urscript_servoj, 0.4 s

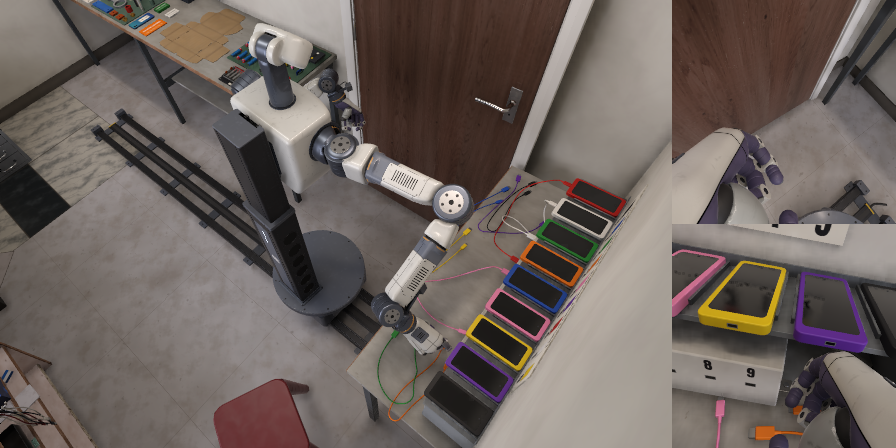R joints 99 76 110 102 -46 -85 -87, -53 -699 869, 46 -4 -89, -10 -100 0, 15, tips 17 26 106, 17 68 108, 6 43 74, -10 40 66, -21 39 59. L joints 15 27 -27 126 52 -96 54, 365 63 867, -51 -44 -74, -86 21 46, 14, tips 17 -26 106, 17 -67 108, 7 -43 74, -10 -40 66, -21 -39 60. Torso joints 690. Base. Camera -451 -867 2104, 31 45 -84, 72 -69 -10
servoj([1.7318, 1.3281, 1.9285, 1.7823, -0.7992, -1.4790, -1.5103]) # right
rq_move(215) # right
set_thumb([0.017, 0.026, 0.106]) # right
set_index([0.017, 0.068, 0.108]) # right
set_middle([0.006, 0.043, 0.074]) # right
set_ring([-0.010, 0.040, 0.066]) # right
set_little([-0.021, 0.039, 0.059]) # right
servoj([0.2557, 0.4763, -0.4754, 2.2017, 0.9058, -1.6744, 0.9482]) # left
rq_move(218) # left
set_thumb([0.017, -0.026, 0.106]) # left
set_index([0.017, -0.067, 0.108]) # left
set_middle([0.007, -0.043, 0.074]) # left
set_ring([-0.010, -0.040, 0.066]) # left
set_little([-0.021, -0.039, 0.060]) # left
set_torso([0.690])
set_base([0.000, 0.000, 0.0000])

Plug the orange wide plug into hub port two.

servoj([1.7671, 1.3958, 2.0232, 1.7122, -0.7955, -1.3716, -1.5996]) # right
set_middle([0.006, 0.043, 0.075]) # right
set_ring([-0.010, 0.041, 0.065]) # right
set_little([-0.022, 0.039, 0.059]) # right
servoj([0.2558, 0.4764, -0.4753, 2.2004, 0.9060, -1.6740, 0.9473]) # left
rq_move(216) # left
set_thumb([0.017, -0.026, 0.107]) # left
set_middle([0.007, -0.043, 0.075]) # left
set_little([-0.021, -0.039, 0.059]) # left
